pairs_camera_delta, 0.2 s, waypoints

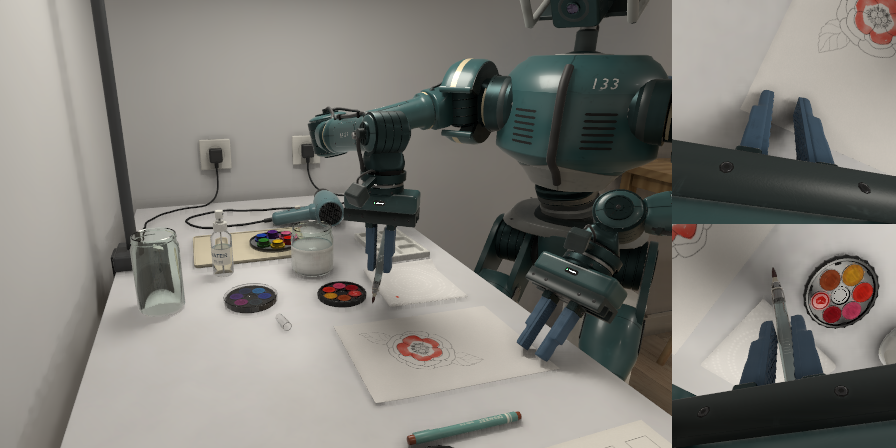R 71 63 783, -1 95 31, -95 -10 28, 15. L 268 162 654, -56 83 -4, -48 -29 83, 20. Base. Camera 379, 0 -95 -32

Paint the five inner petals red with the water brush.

R: position x=-26 y=-8 z=+54 rotation rx=+0.1 ry=-0.2 rz=-0.1 grip=-1 | L: position x=+0 y=+2 z=+1 rotation rx=+0.4 ry=+0.1 rz=-0.7 | base forward=+0 left=+0 turn_left=+0.0
